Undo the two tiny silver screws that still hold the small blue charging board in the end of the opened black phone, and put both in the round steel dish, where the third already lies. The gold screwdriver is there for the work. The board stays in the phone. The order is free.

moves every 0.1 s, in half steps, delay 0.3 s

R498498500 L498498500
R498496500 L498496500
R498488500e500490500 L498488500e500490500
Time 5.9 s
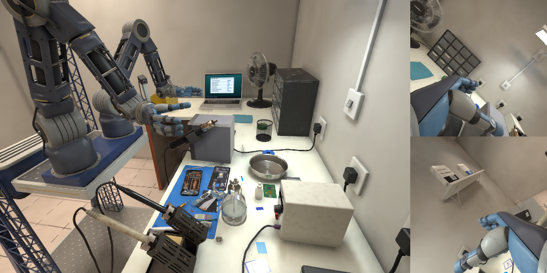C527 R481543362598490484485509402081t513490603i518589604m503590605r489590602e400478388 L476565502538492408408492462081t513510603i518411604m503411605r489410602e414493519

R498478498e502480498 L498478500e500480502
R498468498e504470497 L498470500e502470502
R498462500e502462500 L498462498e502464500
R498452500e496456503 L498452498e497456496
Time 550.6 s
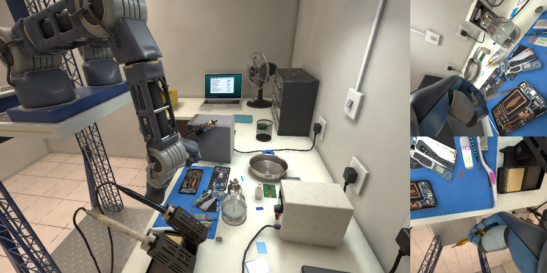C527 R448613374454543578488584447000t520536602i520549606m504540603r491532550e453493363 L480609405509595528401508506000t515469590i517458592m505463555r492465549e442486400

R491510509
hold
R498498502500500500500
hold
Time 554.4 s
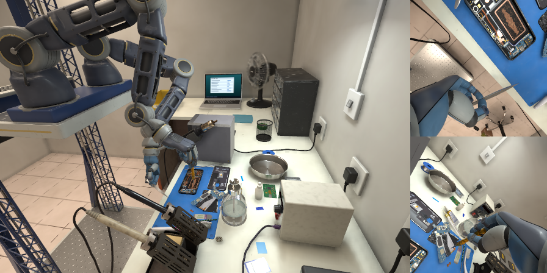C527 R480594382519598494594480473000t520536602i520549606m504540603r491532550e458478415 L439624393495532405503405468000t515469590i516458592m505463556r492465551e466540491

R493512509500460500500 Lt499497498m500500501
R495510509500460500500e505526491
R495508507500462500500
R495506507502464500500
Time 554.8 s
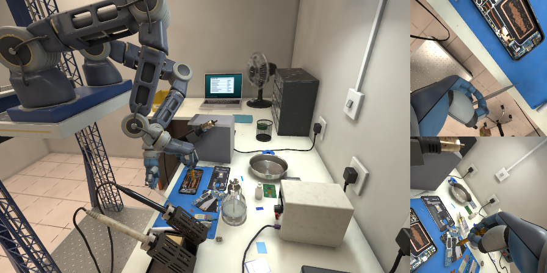C527 R479598385521598500598479504000t520536602i520549606m504540603r491532550e460485411 L438627393496531405504405468000t515469590i516458592m505463556r492465551e464542492

R497506505502466500500
R497508505500466500500
R497506505500468500500
R496506503500470500500
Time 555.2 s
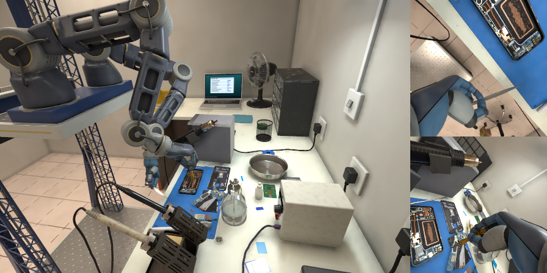C527 R478600387520598506593479531000t520536602i520549606m504540603r491532550e461490409 L438627393495532405504405468000t514469590i516458592m505463557r492465551e465543492

R498508502500472500500e504520497
R500508500500476500500e503522504
R498506502500478500500e502516498
R498506500500480500500
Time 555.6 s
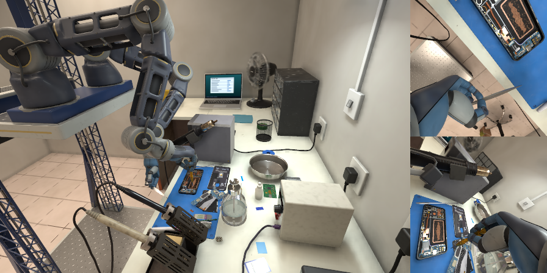C527 R478603388517598511581479555000t520536602i520549606m504540603r491532550e462494406 L438627393495532405504405468000t514469590i516458592m505463557r492465551e465542492

R498504500500480500500
R498506500500484500500
R500502500500488500500
R500500498500492500500
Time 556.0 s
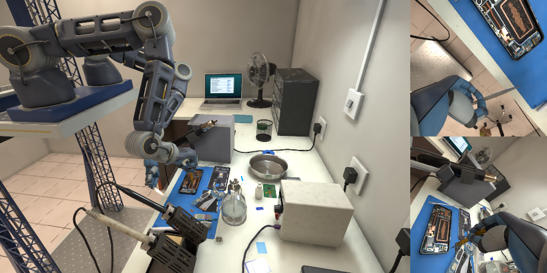C527 R478604388515598514571480568000t520536602i520549606m504540603r491532550e462497406 L438626393495532405504405468000t514469590i516458592m505463557r492465551e464542492

hold
R498500500
hold
hold
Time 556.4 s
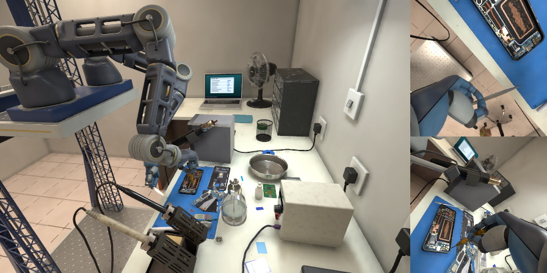C527 R478605388514598515565480573000t520536602i520549606m504540603r491532550e462498405 L438627393495532405504405468000t514469590i516458592m505463557r492465551e464542492

hold
R500498500500480500500
R502500498500458498500e501522504
R502502498500436498500
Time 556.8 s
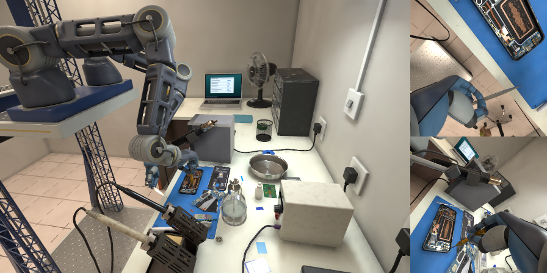C527 R478605388514598515565480573000t520536602i520549606m504540603r491532550e462499405 L438627393495532405504405468000t514469590i516458592m505463557r492465551e464542492

R504502499500420500500
R506502499500406500500e499544506
R504504499500396500500 L498500500
R504504501500394500500
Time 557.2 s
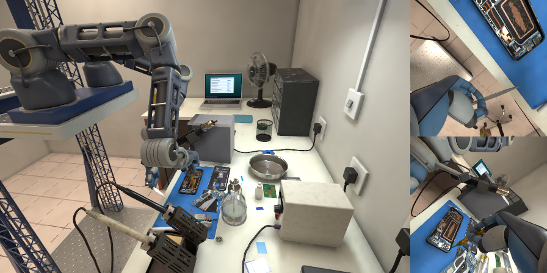C527 R479606388506598520526479594000t520536602i520549606m504540603r491532550e463504405 L439626393495532405504405468000t514469590i516458592m505463557r492465551e465543492

R505504503500396500500e493552523
R505504503500402500500
R503504506498412500500
R503502504498430500500
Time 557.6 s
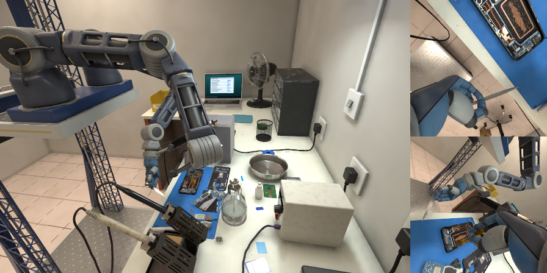C527 R479607388493598519460479589000t520536602i520549606m504540603r491532550e462513407 L438627393495532405504405468000t514469590i516458592m505463557r492465551e465542492

R501500504500448500500
R498502502500470500500
hold
hold
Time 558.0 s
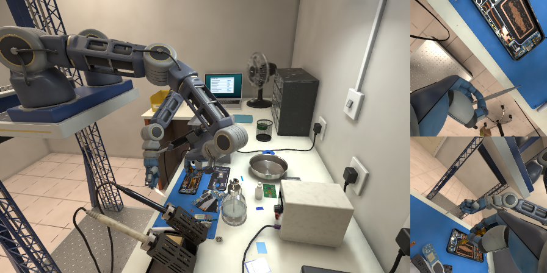C527 R480608389483598511417479551000t520536602i520549606m504540603r491532550e460521414 L438627393495532405504405468000t514469590i516458592m505463557r492465551e464542492

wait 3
R498500498
Lt501497499
R498500500
hold
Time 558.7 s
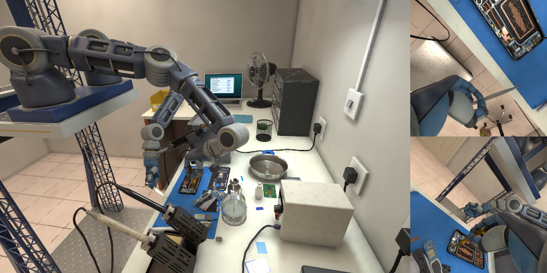C527 R480608389482598509412479544000t520536602i520549606m504540603r491532550e460522416 L438627393495532405504405468000t514469590i516458592m505463557r492465551e464542492

hold
hold
hold
R496498501
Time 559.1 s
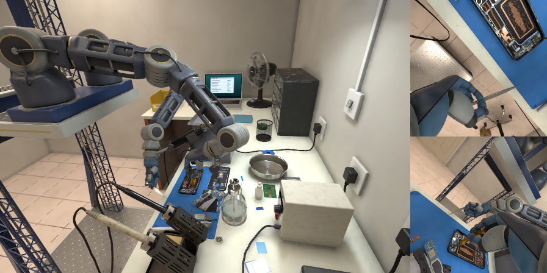C527 R480609389482598509413479544000t520536602i520549606m504540603r491532550e460522416 L438627393495532405504405468000t515469590i516458592m505463557r492465551e465542492

hold
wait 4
R498496500
hold
R498498500
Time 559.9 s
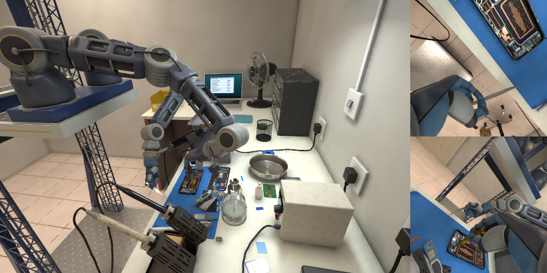C527 R480609389482598509413479544000t520536602i520549606m504540603r491532550e460522416 L438627393495532405504405468000t515469590i516458592m505463557r492465551e465542492

R498500500
hold
R498500500
hold
hold
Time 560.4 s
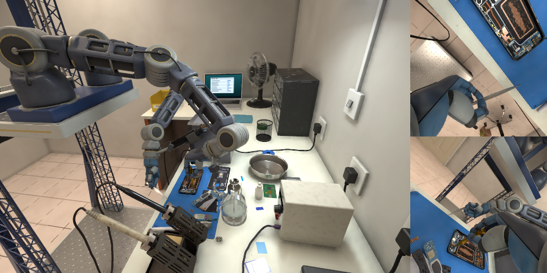C527 R480609389482598509413479544000t520536602i520549606m504540603r491532550e460522416 L438627393495532405504405468000t515469590i516458592m505463557r492465551e465542492

hold
R498498500500492500500
R498500500500484500500
R498500502500476500500
R498500502500470500500
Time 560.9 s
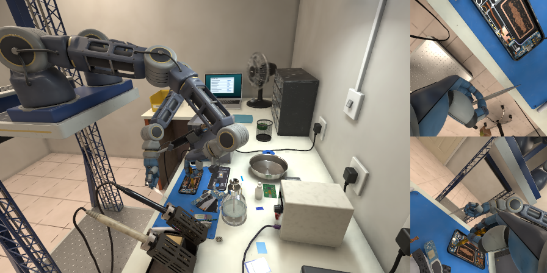C527 R480609389481598509412479542000t520536602i520549606m504540603r491532550e460523416 L438627393495532405504405468000t515469590i516458592m505463557r492465551e464542492

R501500504500462500500
R501500504500456498500
R498500502500452498500e488514546
R496500503500454500500
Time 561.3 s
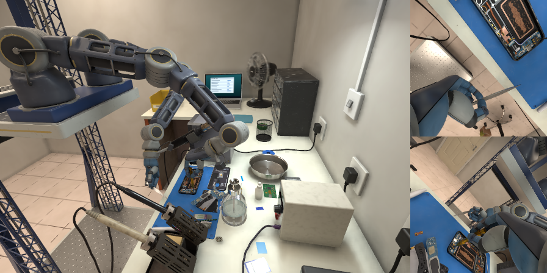C527 R480609389480598505405479521000t520536602i520549606m504540603r491532550e459524421 L438627393495532405504405468000t515469590i516458592m505463557r492465551e465542492

R499500504500458500500
R498500502500464500500
R498500502500474500500
R496500503500482500500
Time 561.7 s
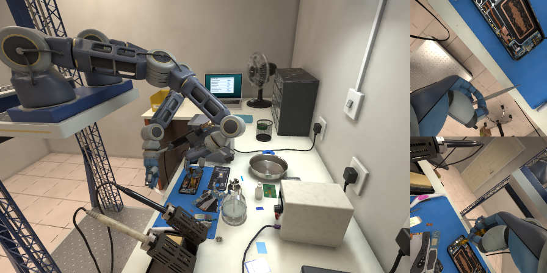C527 R480609390480598498403480489000t520536602i520549606m504540603r491532550e455525431 L438627393495532405504405468000t515469590i516458592m505463557r492465551e465542492

R496500501500490500500
hold
hold
hold
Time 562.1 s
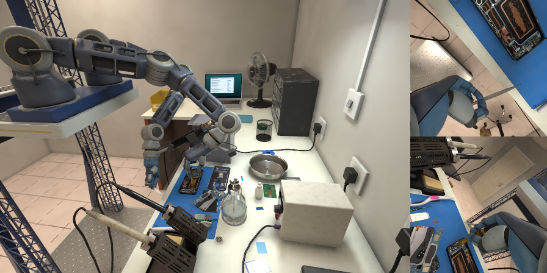C527 R480609390480598495406479474000t520536602i520549606m504540603r491532550e454525436 L438627393495532405504405468000t515469590i516458592m505463557r492465551e465542492

R498500500500506498500
R498500500500514498500
R500500498500520500500
R499502496500528500500
R497502496500538500500
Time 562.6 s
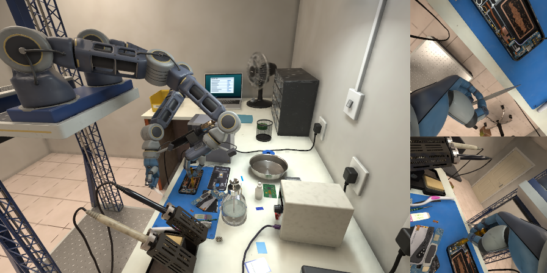C527 R480609390480598495405480477000t520536602i520549606m504540603r491532550e454525435 L438627393495532405504405468000t515469590i516458592m505463557r492465551e465542492

R498500498502550500500
R497502496502566500500
R497502494500578500500
R495500493500584500500
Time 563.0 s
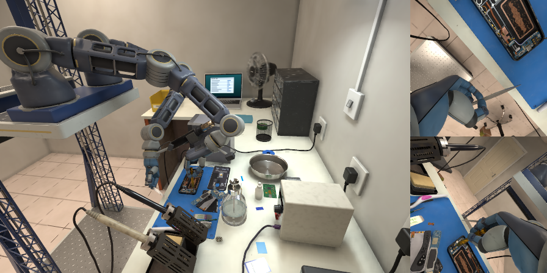C527 R480609389479598500402479499000t520536602i520549606m504540603r491532550e457525426 L438627393495532405504405468000t515469590i516458592m505463557r492465551e465542492

R495500495500586500500
R495502495500588500500
R493500497502588498500e509474464
R492500497502586498500
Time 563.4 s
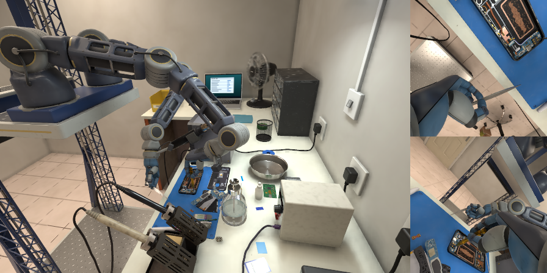C527 R480609389483598511417479552000t520536602i520549606m504540603r491532550e460521413 L438627393495532405504405468000t515469590i516458592m505463557r492465551e465542492

R493500497500586500500
R493502497500586500500
R492502499500586500500e504466483
R492500501500586500500e503466490
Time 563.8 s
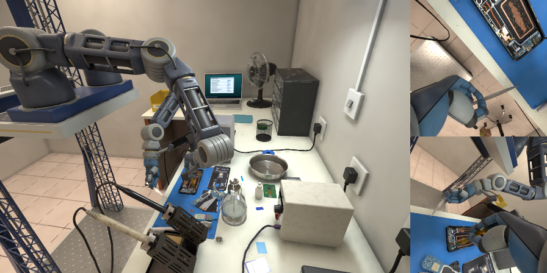C527 R479609388492598519457479588000t520536602i520549606m504540603r491532550e462516408 L438627393495532405504405468000t515469590i516458592m505463557r492465551e465543492

R492500501500586500500e501464496
R492500501500586500500e502470498
R492500503500586500500
R493502505500586500500
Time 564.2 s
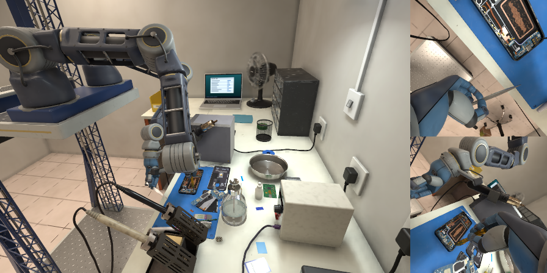C527 R479609388504598520518479596000t520536602i520549606m504540603r491532550e463508405 L438627393495532405504405468000t515469590i516458592m505463557r492465551e465542492

R495500505500586500500e499470506
R495500505500586500500
R495502505500586500500e497482523
R497502505500586500500
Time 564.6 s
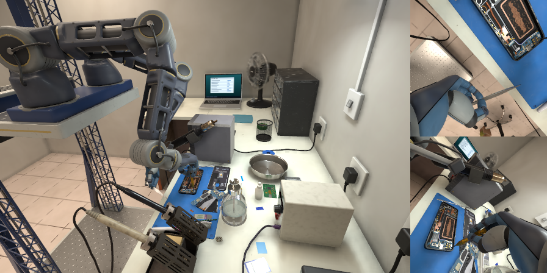C527 R478609389516598514572479567000t520536602i520549606m504540603r491532550e463500404 L438627393495532405504405468000t515469590i516458592m505463557r492465551e464542492

R497500507500586500500
R499500506500586500500
R499500506500586500500e491482552
R499500504500586500500
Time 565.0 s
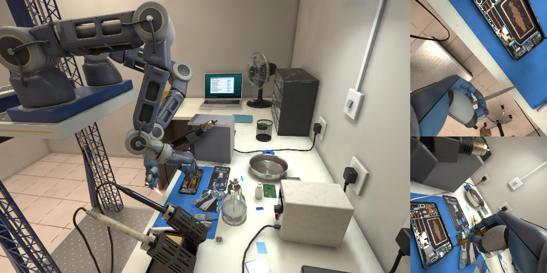C527 R478609389521598500598479503000t520536602i520549606m504541603r491532550e462494410 L438627393495532405504405468000t515469590i516458592m505463557r492465551e465542492

R501500504500586500500
R503500506500584500500
R503502508500584500500e495490519
R503500506500584500500e503496481
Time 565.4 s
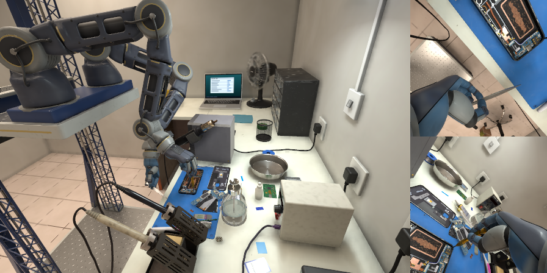C527 R478609390517598488581479445000t520536602i520549606m504541603r491532550e460490420 L438627393495532405504405468000t515469590i516458592m505463557r492465551e465542492

R502500502500584500500
R502500502500586502500
R502500502502584502500e513524448
R502502500502576500500
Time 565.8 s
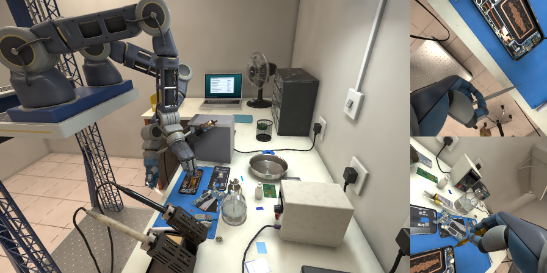C527 R479609390507598480533479408000t520536602i520549606m504541603r491532550e460489420 L438627393495532405504405468000t515469590i516458592m505463557r492465551e465542492

R502502498500566500500
R502500500500550502500
R502500498500536502500
R500502498500520500500
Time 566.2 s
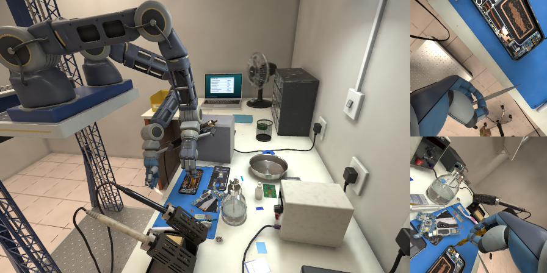C527 R479609391496598480477480405000t520536602i520549606m504541603r491532550e462493410 L438627393495532405504405468000t515469590i516458592m505463557r492465551e464542492

hold
R498500498
hold
hold
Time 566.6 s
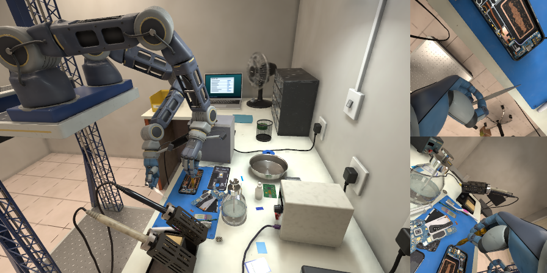C527 R480609391491598482456480412000t520536602i520549606m504541603r491532550e462496407 L438627393495532405504405468000t515469590i516458592m505463557r492465551e464542492

R498500498500496500500
R498500498500490500500
R496500499500480500500
R496500499500474500500
R496500501500464500500
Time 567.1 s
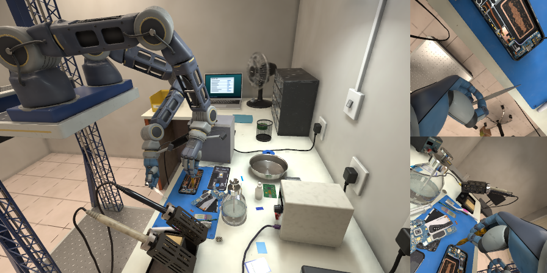C527 R479609391491598482457480412000t520536602i520549606m504541603r491532550e462496407 L438627393495532405504405468000t515469590i516458592m505463557r492465551e464542491

R496500501500452498500
R494500499500436498500
R494500499500422498500
R493500497500416500500
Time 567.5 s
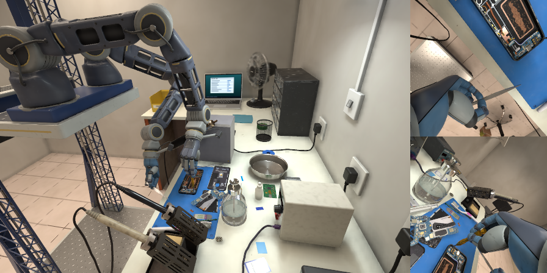C527 R479609391494598481475480405000t520536602i520549606m504540603r491532550e462493410 L438627393495532405504405468000t515469590i516458592m505463557r492465551e464542492

R492500497498418500500
R492500497500420500500
R492500497500420500500
R493500495500420500500
